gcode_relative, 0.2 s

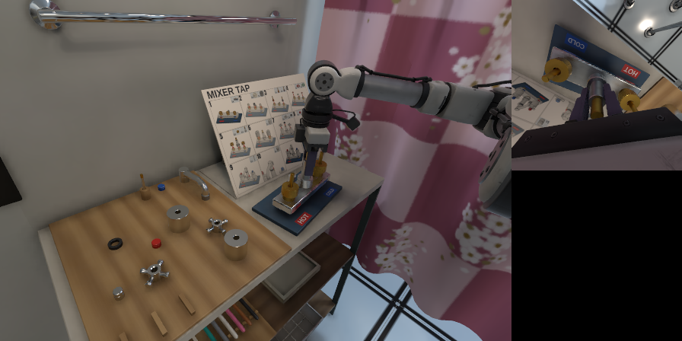R 633 -91 108, -1 0 -100, -84 55 0, 26. Base. Camera 232 351 451, 70 -49 -53, -54 -84 5

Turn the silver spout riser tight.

G91 G1 X0.0 Y0.9 Z-0.1 A-0.2 B-0.1 C-22.0 S0.4
